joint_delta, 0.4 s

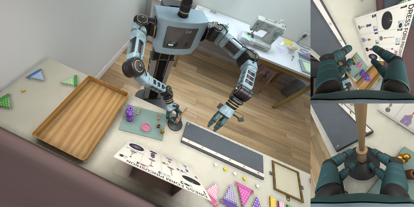R joints 78 18 -131 99 -4 -53 -154, 500 4 53, 72 34 -60, 43 -90 0, 35, tips 19 -26 131, 19 26 131, -19 24 131, -19 -25 131. L joints 84 41 -83 81 -89 52 -13, 645 117 282, 43 -47 -77, 47 -61 64, 44, tips 18 30 131, 19 -31 131, -19 -30 131, -19 30 131. Torso joints 777. Base. Camera 865 -350 937, -49 21 -85, 14 98 16

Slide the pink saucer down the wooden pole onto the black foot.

R527584483465291778513501t500500500i500500500m500501500r500499500 L500500500500499500501501i500500500m500500500r500500500 B500500500
